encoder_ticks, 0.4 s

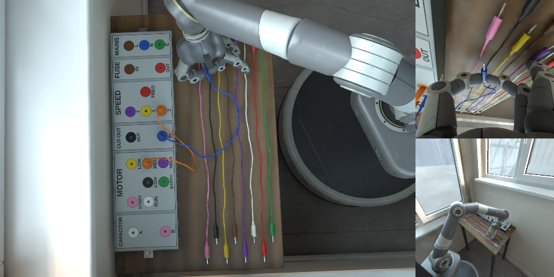R joints 18 29 -32 91 -1 98 94, 490 -288 33, 2 35 -94, -100 3 0, 4, tips 0 -16 158, 30 95 176, 0 11 161, -30 95 177. Torso joints 507. Base. Camera 614 12 1373, -4 -11 -99, -90 43 -1
2258,2378,1683,3081,2040,3159,3120,4,0,-16,158,30,95,176,0,11,161,-30,95,177,507,0,0,2048

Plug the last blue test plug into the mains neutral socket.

2259,2396,1685,3099,2068,3119,3121,0,0,-7,152,30,99,174,0,-3,152,-30,103,173,506,0,0,2049
